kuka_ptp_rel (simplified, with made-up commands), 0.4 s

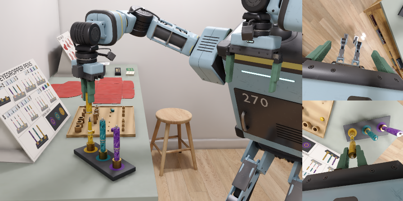R joints -22 129 47 82 114 -84 -160, 552 -416 210, 0 -1 -100, -1 100 -1, 19. L joints 149 21 -82 108 -57 98 -89, 364 42 326, 0 0 -100, 0 -100 0, 110. Torso joints 381. Base. Camera 1083 392 526, -68 -66 -32, -71 71 2

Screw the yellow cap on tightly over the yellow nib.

R: PTP_REL {A1 -0.27, A2 0.22, A3 0.03, A4 -0.06, A5 0.06, A6 0.18, A7 -0.01}
R: GRIP(15.2)
L: PTP_REL {A1 -0.07, A2 0.14, A3 -0.01, A4 0.03, A5 -0.04, A6 0.01, A7 -0.11}
